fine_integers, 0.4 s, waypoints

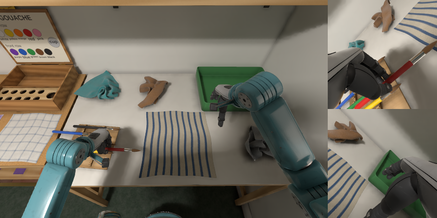R 467 -189 211, 0 0 -100, 100 0 0, 96, tips 15 -12 123, 21 106 124, 4 106 125. L 382 223 72, -1 0 -100, -100 6 1, 7, tips 15 -36 124, 21 -58 125, 4 -58 125. Base. Head 0 52. Camera 120 0 651, 62 0 -78, 0 -100 0
46688,-18870,21096,22207,22214,-7,9600,1502,-1200,12308,2122,10561,12426,403,10631,12533,38236,22312,7173,21497,-22870,-108,676,1519,-3620,12387,2083,-5802,12524,442,-5791,12473,0,0,0,0,9008

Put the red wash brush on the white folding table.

46692,-18888,21066,22211,22220,-5,9600,1500,-1198,12309,2123,10560,12426,403,10630,12534,41055,7040,6757,21941,-22474,-4,0,1711,-4984,11942,2092,-4932,12243,462,-5225,12213,-15,24,0,0,9014
